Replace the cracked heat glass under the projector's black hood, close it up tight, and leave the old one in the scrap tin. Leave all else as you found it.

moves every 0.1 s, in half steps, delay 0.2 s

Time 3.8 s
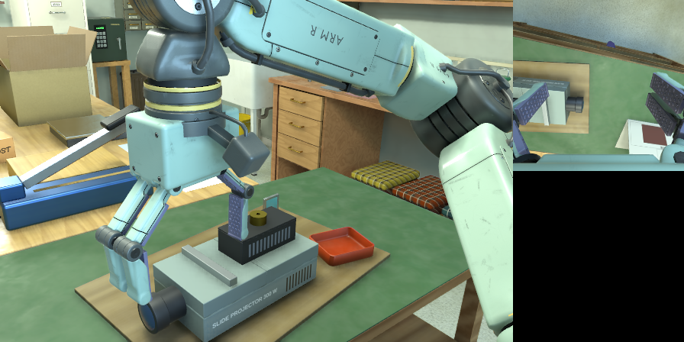C521 R484560345500600500433500426120e560531381

hold
B505500500
B518500500
B535500500
B546500500
B548500500
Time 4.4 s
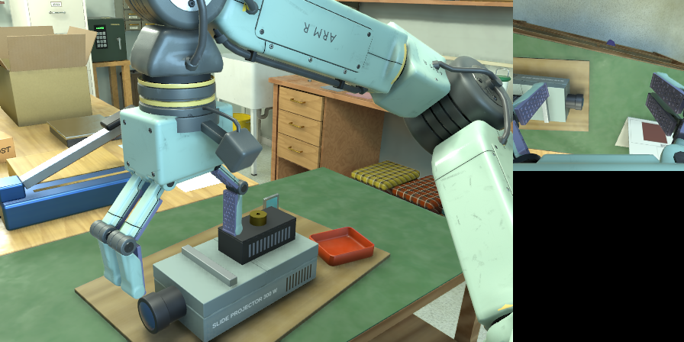C521 R481560348499600500433500426120e558531383

B540500500
B524500500
hold
hold
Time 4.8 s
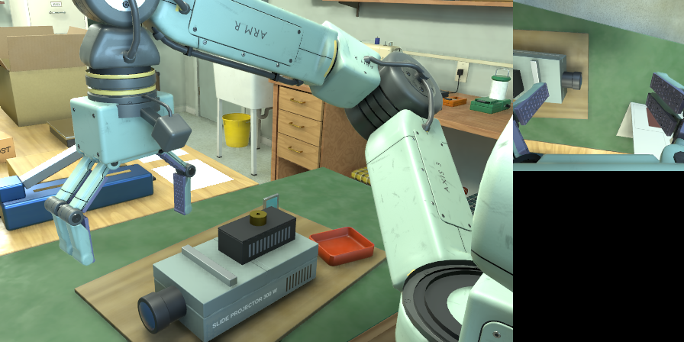C521 R466560361500600500433500426120e544531396

hold
hold
hold
hold
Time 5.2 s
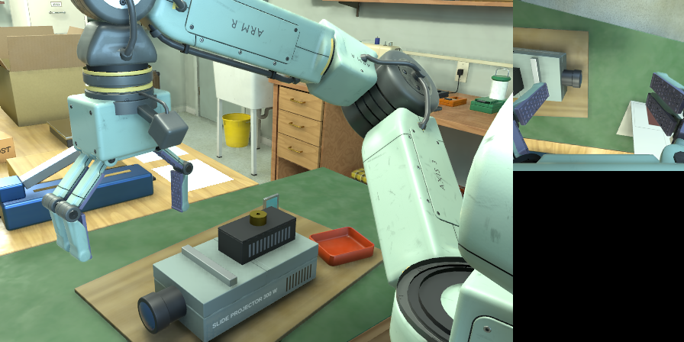C521 R466560361500600500433500426120e543531397

R504500508500508500460
R511500517500518500460
R517500525500528500460
R521500530500534500460
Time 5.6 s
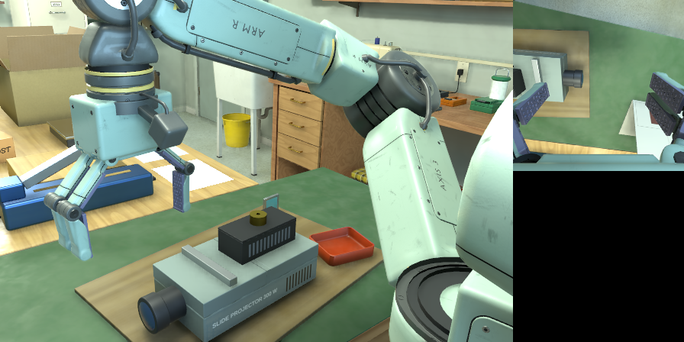C521 R467560362500600500430500428117e543531397

R522502536500538500460
R522506536500538500460
R522506536500538500460
R522506536501540498464e524516507
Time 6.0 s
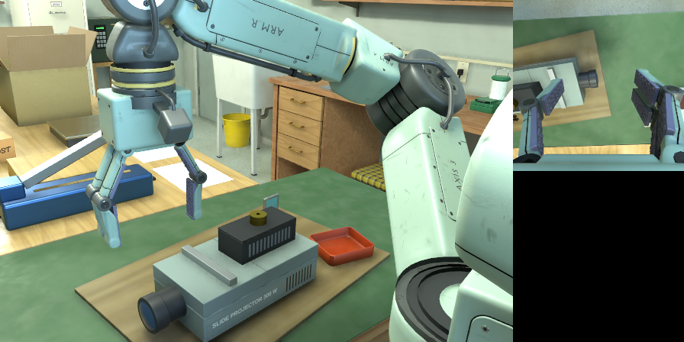C521 R471560369500600500414500448085e551531396

R523508534501540498500e522518507
R522510536500538500500e532508499
R522508536500538500500
R523508534500540500500
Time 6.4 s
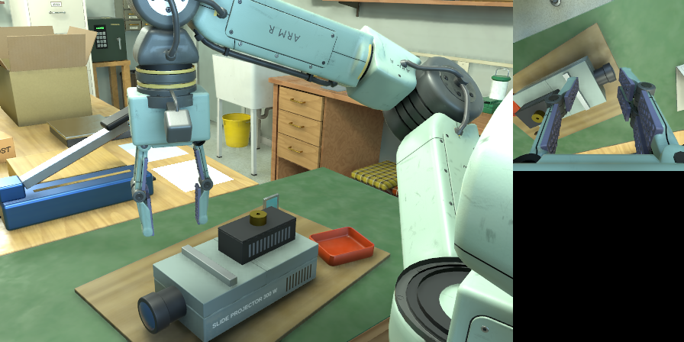C521 R475562375500600500404500472052e557533397

R520508535500538500500
R522508536500538500500
R523508534500538500500e522516503
R523510534500538500500e519524508
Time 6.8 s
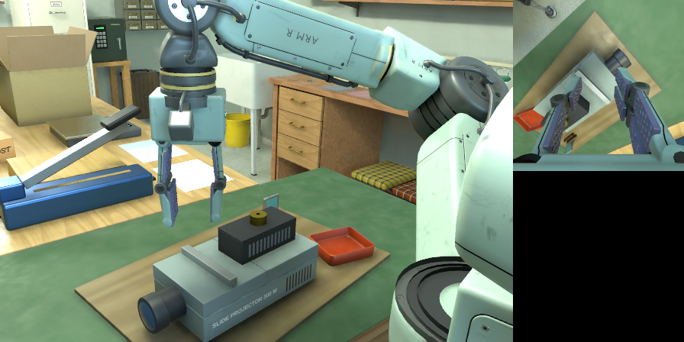C521 R481564384500600500400500503044e565533395

R522512536501538498500e522514500
R520510535501538498500e524502492
R521508533500540500500e521510497
R520510535500540500500e518522505
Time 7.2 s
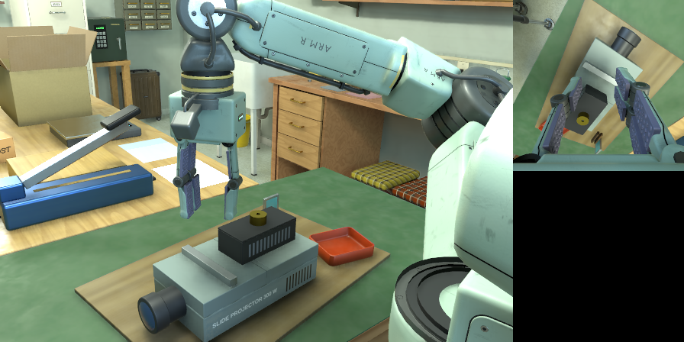C521 R486566392500600500405500531044e570536395

R522510536500538500500e518516502
R522510536500538500500
R523510534503540499500
R523510534503540499500e519508496
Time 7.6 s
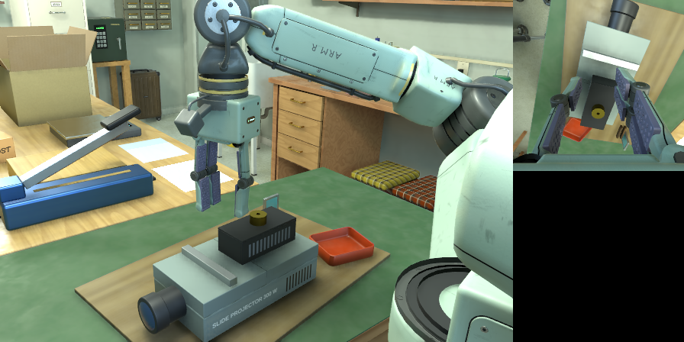C521 R490568399500600499418500557044e574539395

R522508536500538500500
R522510536500538500500
R523510534500538500500e516506494
R523508534500538500500e513512499
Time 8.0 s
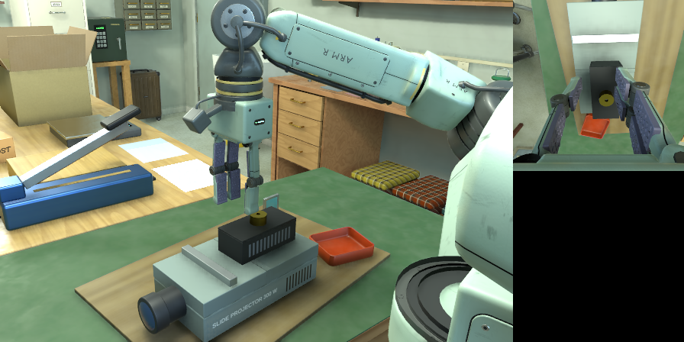C521 R495570406500600500438500578044e579540393

R520508535500538500500
R520508535501538498500
R517506525501528498500e509502497
R512504518502520501500e505512503
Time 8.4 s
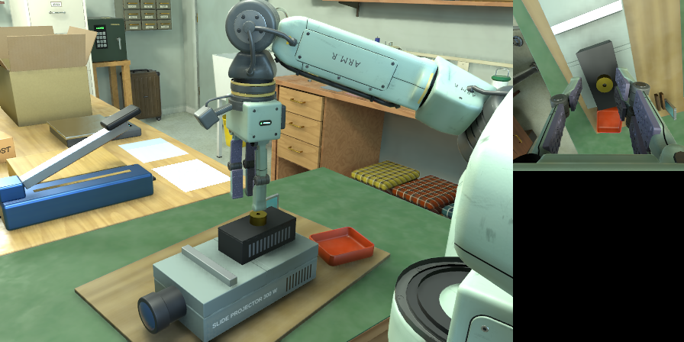C521 R500572414500600500462500593044e582541392

R505502511
R502500504500504500500
hold
hold
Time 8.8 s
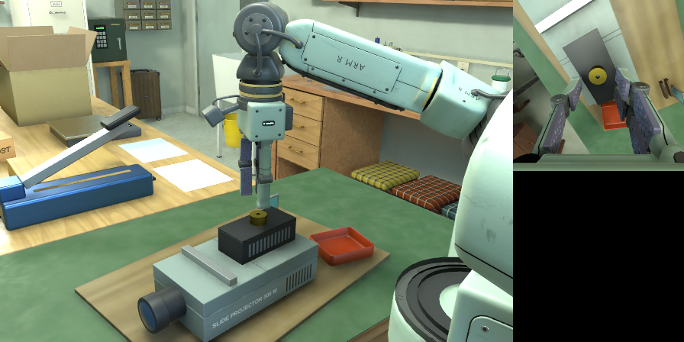C521 R502573417500600500474500597044e583542392

R498516499
R499534497
R501538498
R501532498
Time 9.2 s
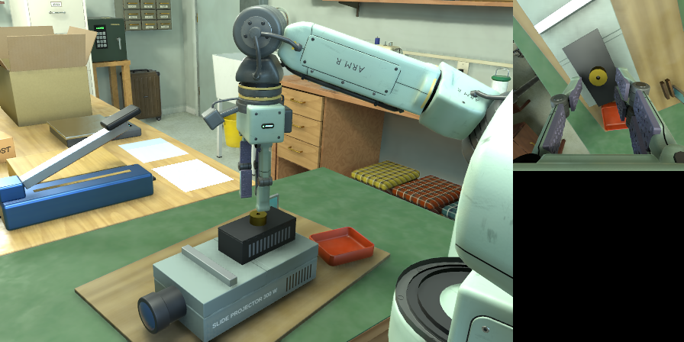C521 R502575417500600500474500597044e583543392

R500524500
R500516500
hold
hold
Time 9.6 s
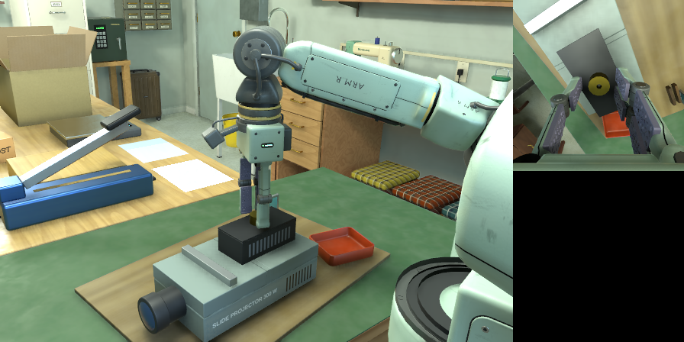C521 R502581417500600500474500597044e585546393

R500500500500500500471
hold
hold
hold
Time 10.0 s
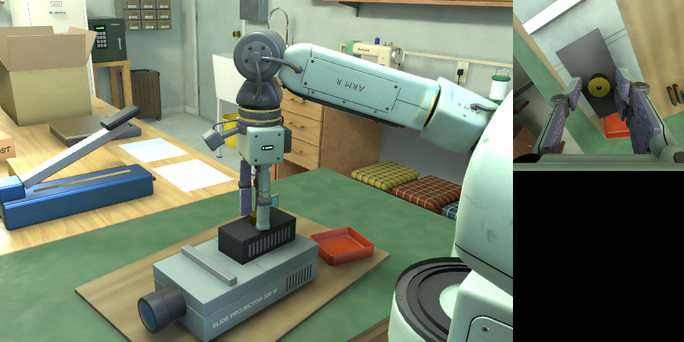C521 R502582417500600500474500597043e585547393

hold
hold
hold
hold
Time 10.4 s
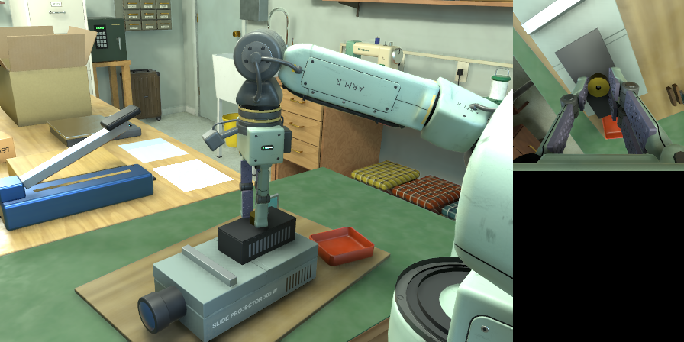C521 R502582417500600500474500597026e585547393

hold
hold
R500500500500478500500
R500500500500450500500e498512506
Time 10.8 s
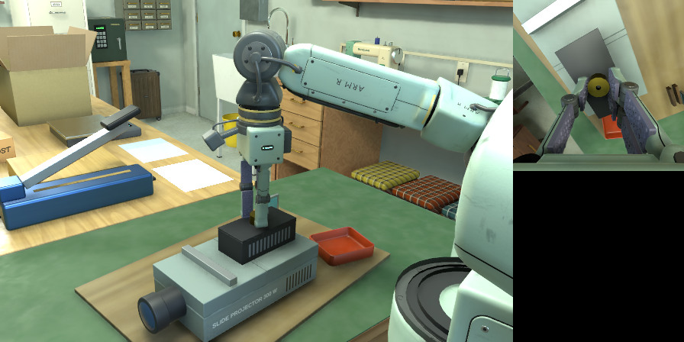C521 R502582417500600500474500597026e585547393

R500500500500426500500e500500500
R500500500500406500500e499502502
R500500500500400500500e500500500
R500500500500396500500e499504502
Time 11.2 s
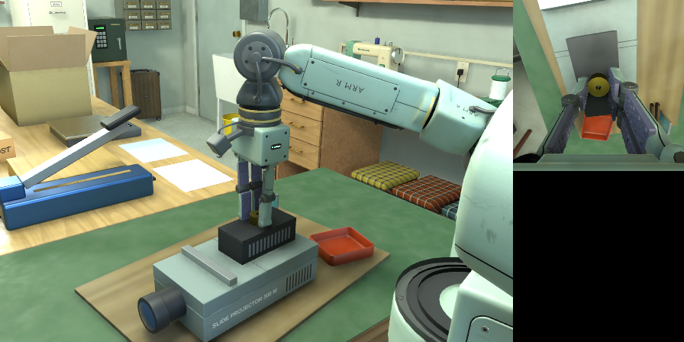C521 R502582417500600500438500579025e585548394

R500500500500396500500e500498500
R500498500500398500500e499502502
R500498500500396500500e500498500
R500498500500398500500e499502502
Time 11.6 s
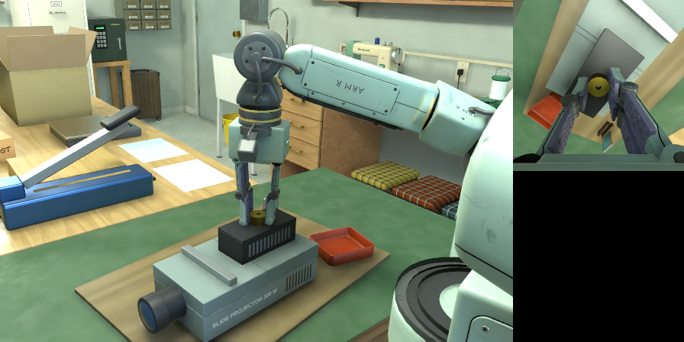C521 R502582417500600500401500515025e585548394

R500498500500396500500e500500500
R500498500500398500500e496512507
R500498500500398500500e493518510
R499498502500404500500e499502502
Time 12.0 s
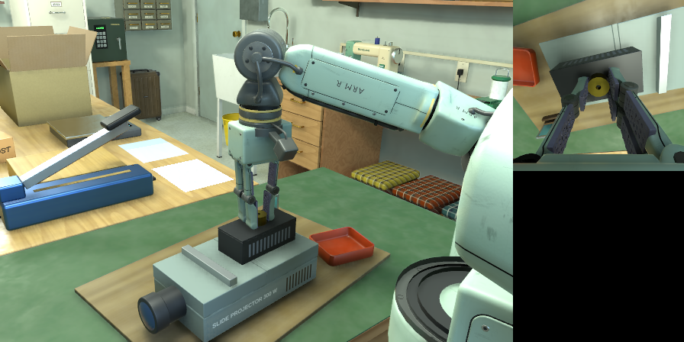C521 R502582417500600500418500443025e585549394

R499498502500440500500
R499498502500478500500
R500498500500496500500
hold
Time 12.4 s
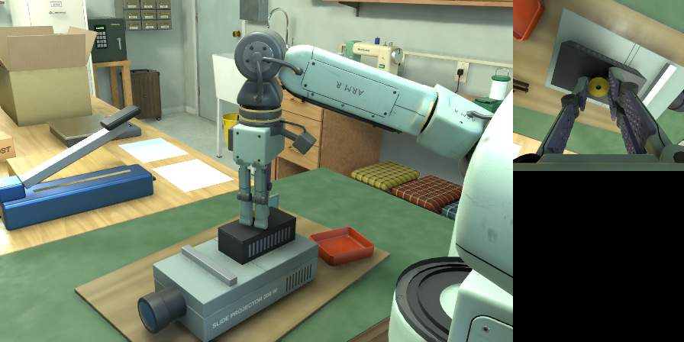C521 R502582417500600500459500409025e585550395

R500498500500502500510
R499498502500508500500
R500500500500520500500
R500502500500554500500e504474486
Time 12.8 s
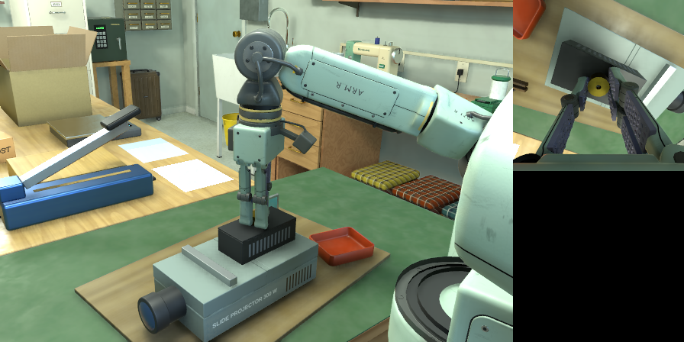C521 R502581417500600500459500409028e585550395

R500500500500586500500
R501498498500602500500
R501500498500604500500e504484491
R500500500500606500500e501492496
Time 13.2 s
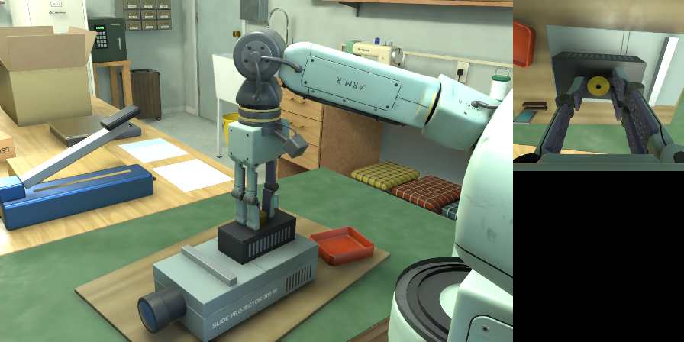C521 R502581417500600500423500436035e585545393

R500502500500606500500e500502500
R500500500500606500500e501506503
R500500500500606500500e499502502
R500500500500606500500e499502502
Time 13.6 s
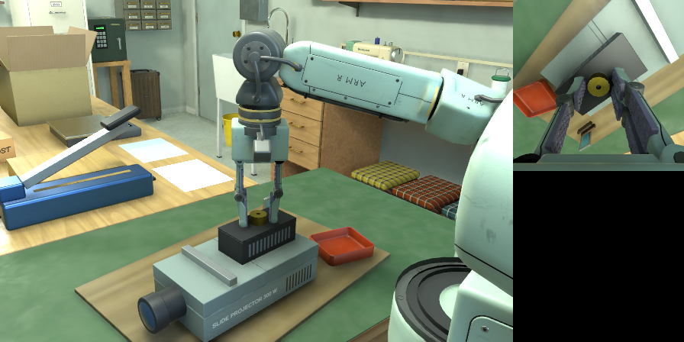C521 R502582417500600500400500507035e586543391

R500500500500606500500e502496497
R500500500500604500500e502504501
R500500500500604500500e499502502
R498500499500606500500e499502502
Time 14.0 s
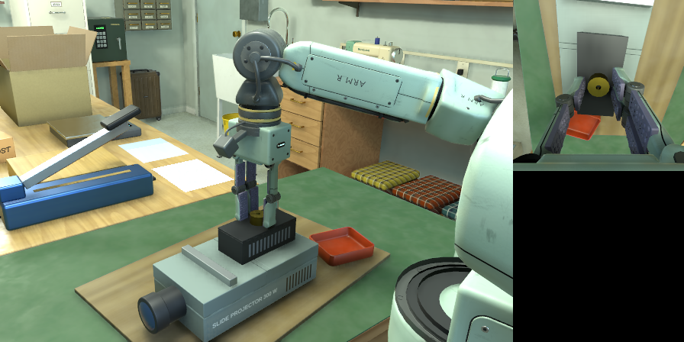C521 R502581417500600500433500574035e586543391

R500500500500606500500e502494497
R500500500500604500500e500500500
R500500500500604500500e501506503
R498500499500604500500e500502500
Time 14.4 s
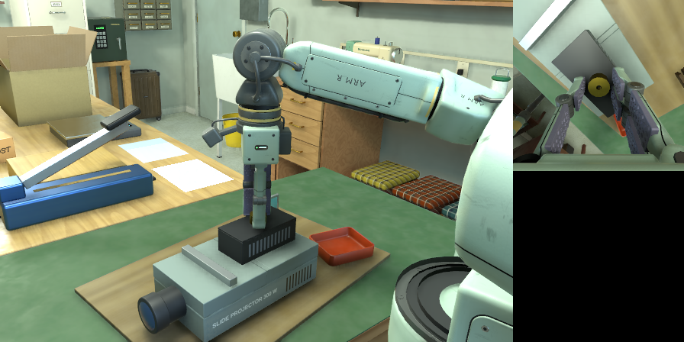C521 R502582417500600500505500600035e586543391

R500500500500606500500e501498498
R500500500500604500500e501496498
R500500500500606500500e499506504
R500500500500606500500e499502502
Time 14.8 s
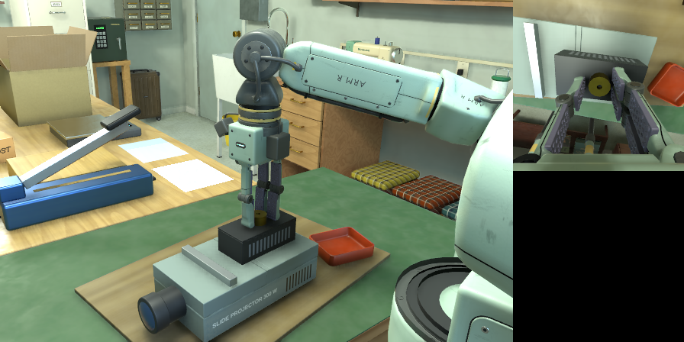C521 R502581417500600500572500569035e586543391

R500500500500604500500e499504502
R500500500501604498500e499496497
R499500502500598500484e499502502
R499500502500566500500
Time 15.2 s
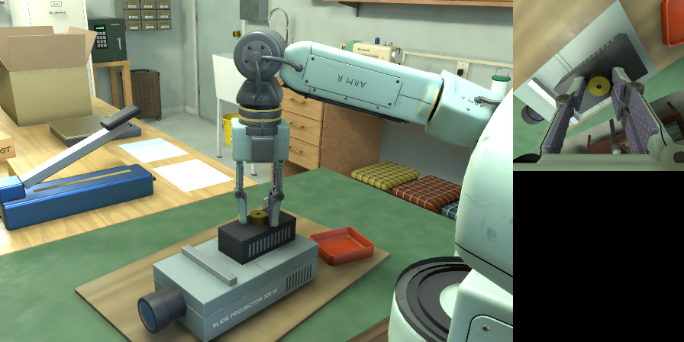C521 R502582417500600500600500499035e586543391

R500500500500524500500
R501500498500464500500
R498498499500418500500
R498498499500396500500e496524514
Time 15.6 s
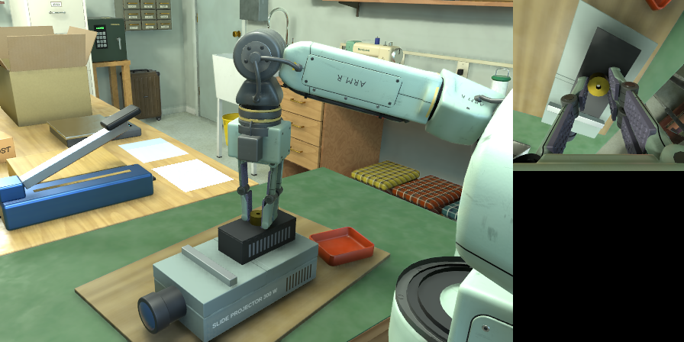C521 R502582417500600500593500464026e586543391

R498498499500390500500e496518509
R498498499500392500490e499502502
R498498499499392502500e500500500
R498498499499390502500e502494497
